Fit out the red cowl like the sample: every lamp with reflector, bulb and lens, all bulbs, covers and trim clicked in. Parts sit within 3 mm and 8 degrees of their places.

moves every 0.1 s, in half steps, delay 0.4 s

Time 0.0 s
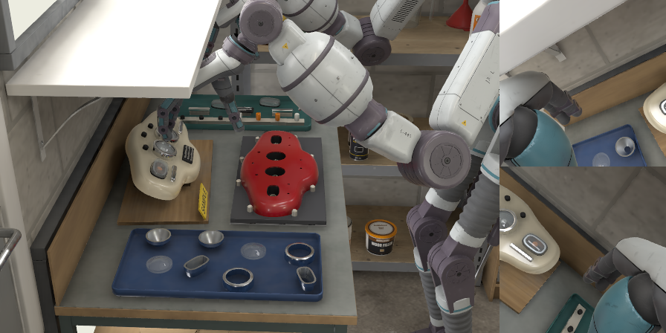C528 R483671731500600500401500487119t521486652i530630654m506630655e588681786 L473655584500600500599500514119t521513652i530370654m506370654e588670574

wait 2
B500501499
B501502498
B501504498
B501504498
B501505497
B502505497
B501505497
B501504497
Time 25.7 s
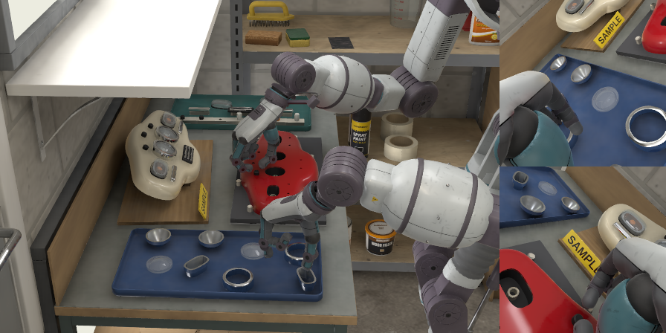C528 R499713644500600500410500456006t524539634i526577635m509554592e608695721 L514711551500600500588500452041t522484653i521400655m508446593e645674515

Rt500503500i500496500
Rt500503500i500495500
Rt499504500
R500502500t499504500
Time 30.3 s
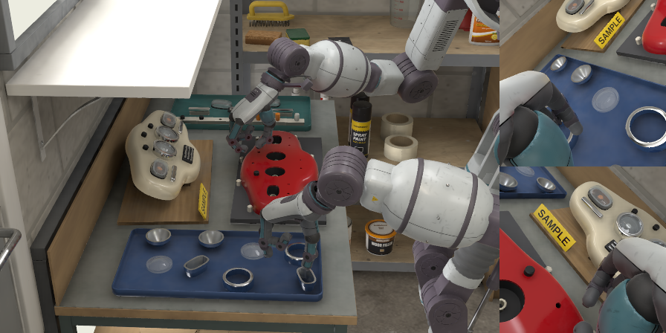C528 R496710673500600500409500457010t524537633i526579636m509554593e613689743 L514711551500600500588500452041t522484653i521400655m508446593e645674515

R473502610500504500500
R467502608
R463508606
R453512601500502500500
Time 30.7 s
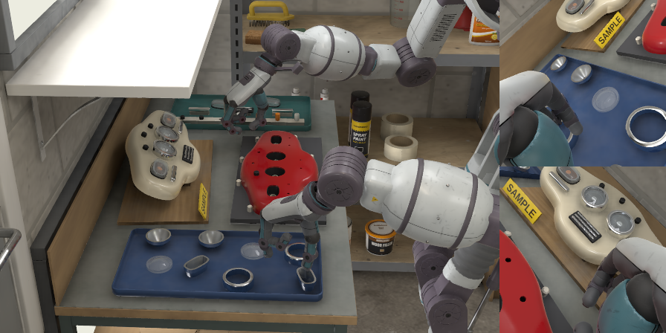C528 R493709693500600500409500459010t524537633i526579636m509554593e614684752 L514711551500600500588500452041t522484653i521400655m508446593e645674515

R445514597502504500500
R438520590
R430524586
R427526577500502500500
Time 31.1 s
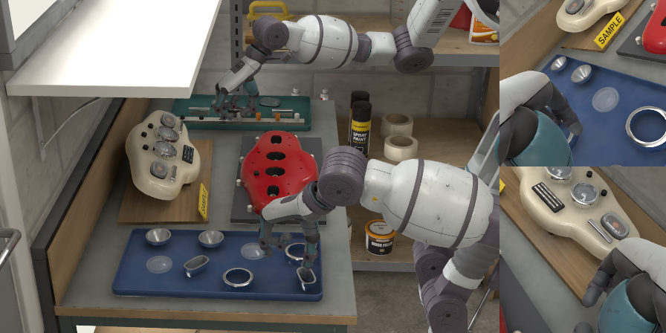C528 R486710716501600500408501460010t524537633i526579636m509554593e614678762 L514711551500600500588500452041t522484653i521400655m508446593e645674514

R428528565500504500500
R443522548
R460516531
R481508515
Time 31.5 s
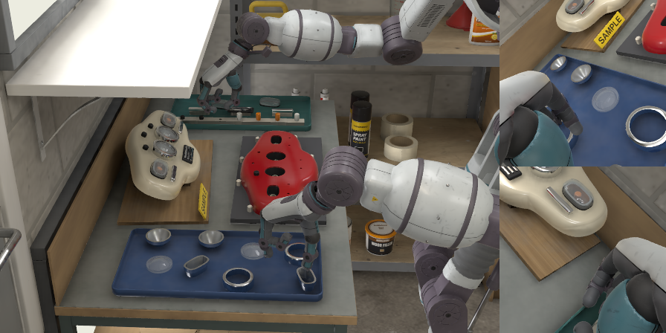C528 R473714735501600500408501462010t524537633i526579636m509554593e606673766 L514711551500600500588500452041t522484653i521400655m508446593e645674514

R494502504
hold
hold
hold
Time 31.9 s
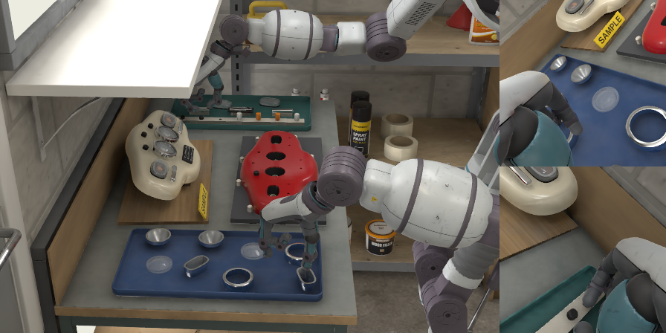C528 R461719747502600500407501463010t524537633i526579636m509554593e596671765 L514711551500600500588500452041t522484653i521400655m508446593e645674514

hold
hold
R498500500
hold
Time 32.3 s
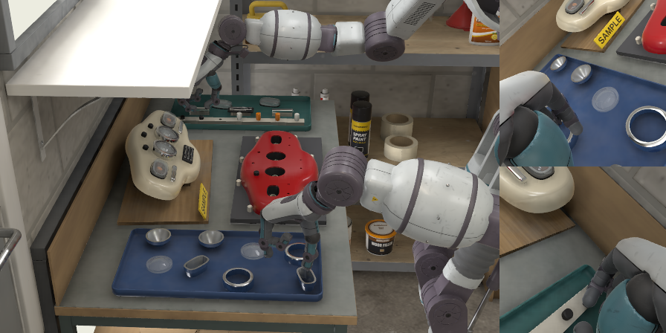C528 R460719747501600500407501463010t524537633i526579636m509554593e595671765 L514711551500600500588500452041t522484653i521400655m508446593e645674514

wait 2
R503510488500500502500
R504522476e507516480
R505532480
R501528492
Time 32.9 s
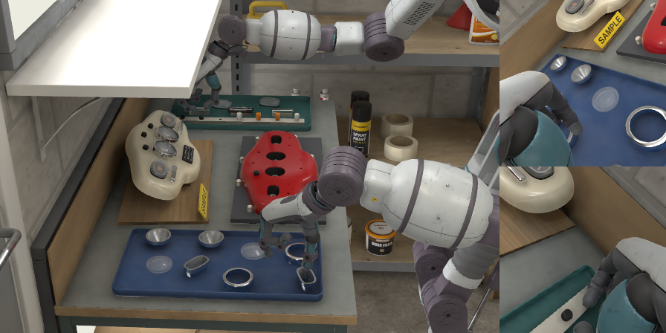C528 R460719747501600500407501463010t524537633i526579636m509554593e595671765 L514711551500600500588500452041t522484653i521400655m508446593e645674514

R500520498
hold
hold
R502504502t500503500i500499501
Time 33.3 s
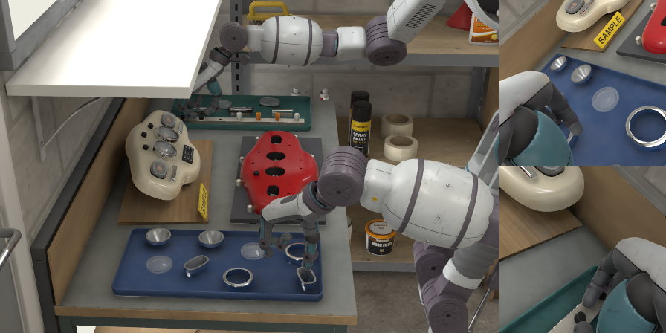C528 R460723744500600500407500463010t524537633i526579636m509554593e596673762 L514711551500600500588500452041t522484653i521400655m508446593e645674515

R502502502t500506500i500496501
Rt500506500
Ri500495500
Rt500502500i501495500
Rt500502500
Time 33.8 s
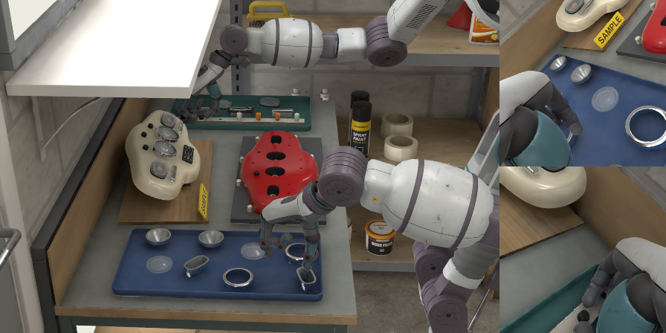C528 R460724744500600500407500463009t524537633i526579635m509554593e596673761 L514711551500600500588500452041t522484653i521400655m508446593e645674515

Rt500499499i500500499
Rt501501498i500499499m500500496
hold
Rt500503499i500497500m500500496
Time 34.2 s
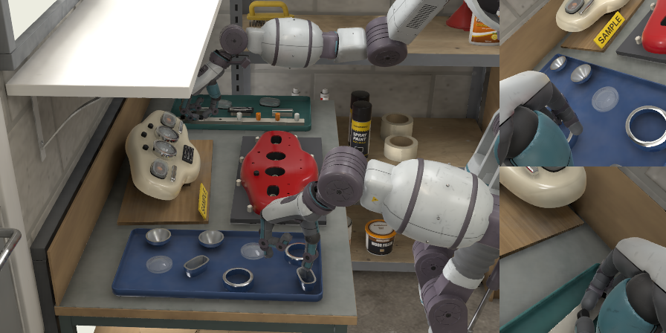C528 R460724744500600500407500463001t524543634i527573635m509554593e596673761 L514711551500600500588500452041t522484653i521400655m508446593e645674515

R500498500m500500496
R500492500m500500496
R500486500t501503499m500500496
R500480500m500500496
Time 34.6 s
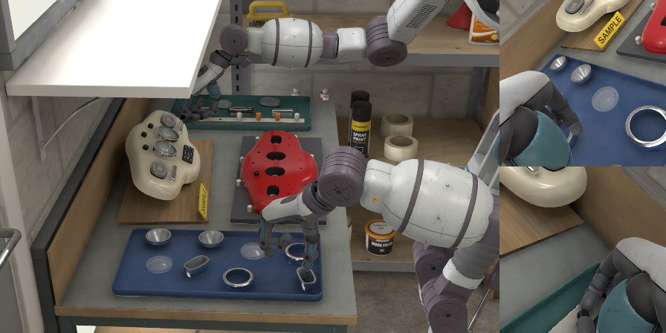C528 R460725744500600500407500463001t525542632i527573634m509555590e596673761 L514711551500600500588500452041t522484653i521400655m508446593e645674515

R500478500t500502500m500500499
R500476500t500502500i500498499
R500480500m500500502
R500486500
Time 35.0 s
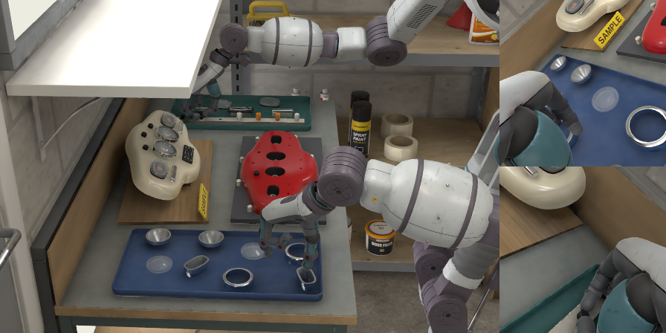C528 R460723744500600500407500463000t524543633i527572635m509555584e596673762 L514711551500600500588500452041t522484653i521400655m508446593e645674515

hold
hold
hold
R511486493
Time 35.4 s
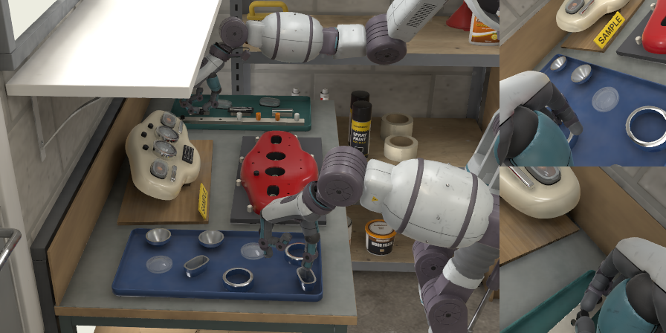C528 R460718744500600500407500463000t524543633i527572635m509555584e596672763 L514711551500600500588500452041t522484653i521400655m508446593e645674515

R521472481
R537458462
R550454441
R553462421
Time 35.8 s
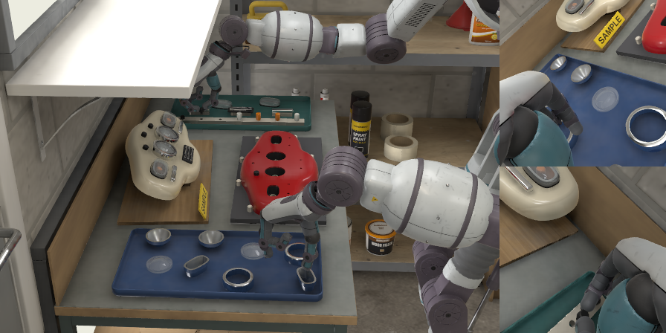C528 R461718744500600500407500463000t524543633i527572635m509555585e596672764 L514711551500600500588500452041t522484653i521400655m508446593e645674515

R548478409
R543492403498500500500t501503499
R541498400i501497499e520532463
R541500400m500500499
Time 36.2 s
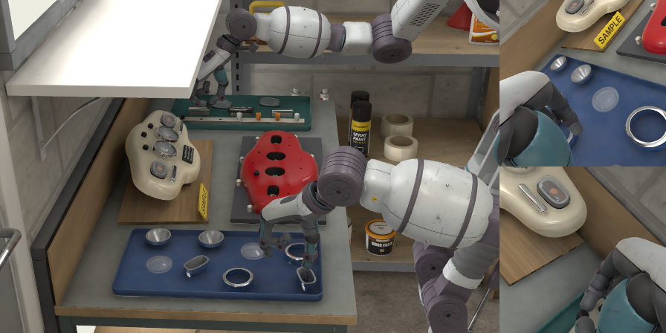C528 R467710736500600500407500464000t524543633i527572635m509555585e601672765 L514711551500600500588500452041t522484653i521400655m508446593e645674515

R541500398t501504499m500500498
R541498398i500496498m500500497 L500500500
R541500398
R541502398
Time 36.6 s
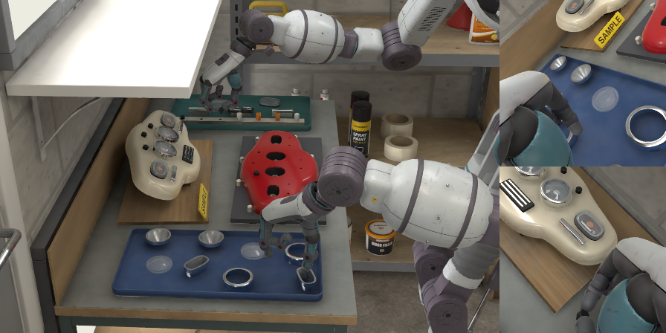C528 R477707717499600500407499464000t524543633i527572635m509555585e607678760 L514711551500600500588500452041t522484653i521400655m508446593e645674515

R541500398
R541500398
R541502400500500502500
R534510404
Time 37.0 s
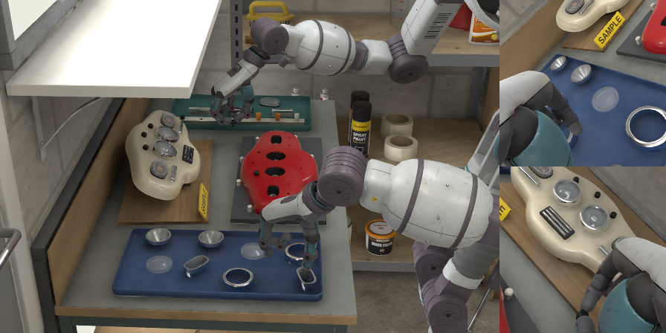C528 R486707695499600500407499464000t524543634i527572635m509555582e609684751 L514711551500600500588500452041t522484653i521400655m508446593e645674515

R526518412
R514524435
R507526462
R501516486t501503499i501497499
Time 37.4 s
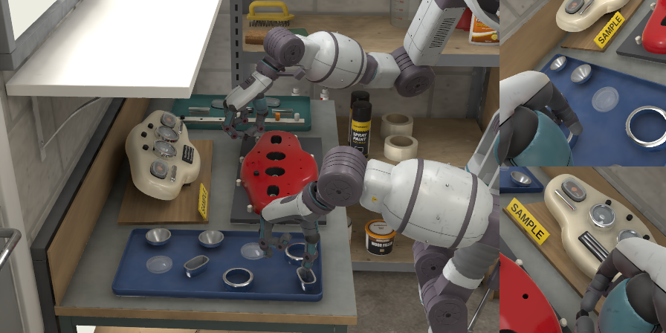C528 R495707672498600500407498464000t524543634i527571635m509555582e612691737 L514711551500600500588500452041t522484653i521400655m508446593e645674515

Rt500502499i500498499m500500501
R500500500m500500502
Rm500500503
R500502500
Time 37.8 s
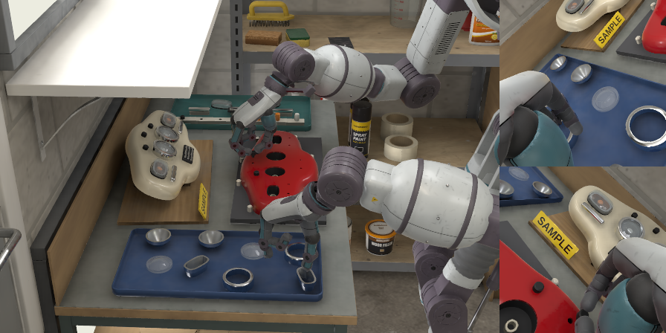C528 R498711660498600500407499464000t524543634i527571635m509555582e612693731 L514711551500600500588500452041t522484653i521400655m508446593e645674515

R500506500
R502510500
R502512500
R500508500500498502500
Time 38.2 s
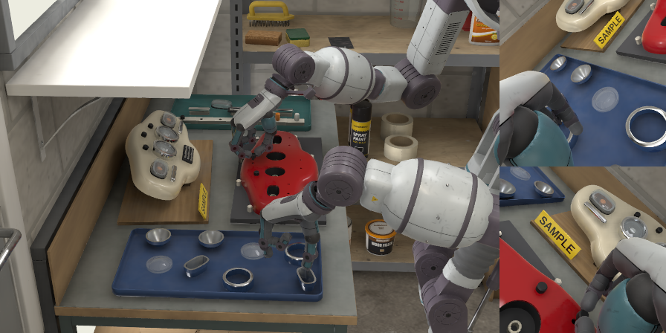C528 R498712660498600500407498464000t524543634i527572635m509555584e612693731 L514711551500600500588500452041t522484653i521400655m508446593e645674515

R500508500
R500508500
R500506500
hold
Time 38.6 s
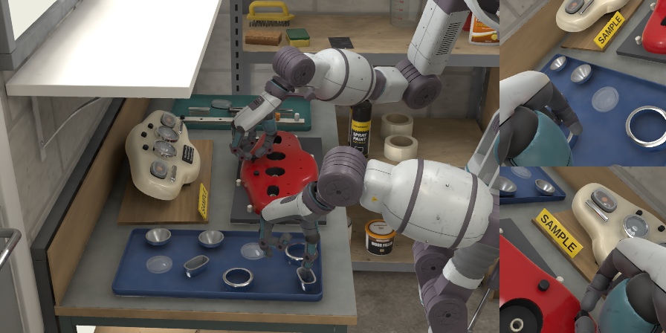C528 R498714660498600500407498464000t524543634i527572635m509555585e613693731 L514711551500600500588500452041t522484653i521400655m508446593e645674515

R500500500
hold
Rt501502499
Rt500501500i500499500
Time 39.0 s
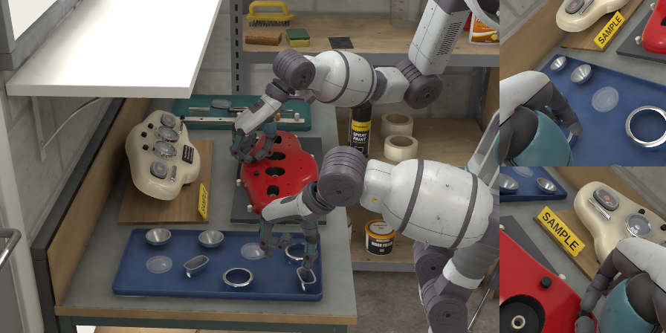C528 R498715660498600500407498463000t524543634i527572635m509555585e614693731 L514711551500600500588500452041t522484653i521400655m508446593e645674515

Rt500499500i500501500
hold
Rt500499500i500501500
Rt500499500i500501500
Rt500497500i499503500
Rt500497500i499504500
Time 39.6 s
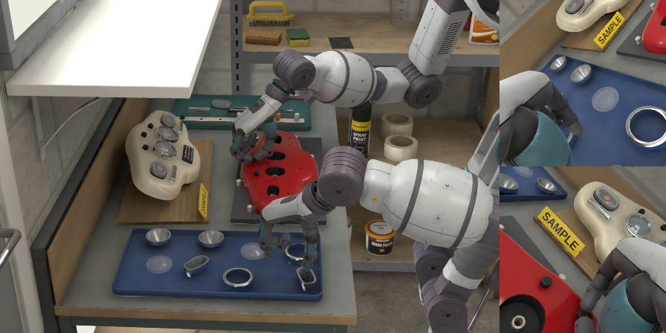C528 R498715660498600500407498463001t524542634i527572636m509555585e614693731 L514711551500600500588500452041t522484653i521400655m508446593e645674515

Rm500500504
Rm500500506
Rt500500499m500500506
Rm500500504
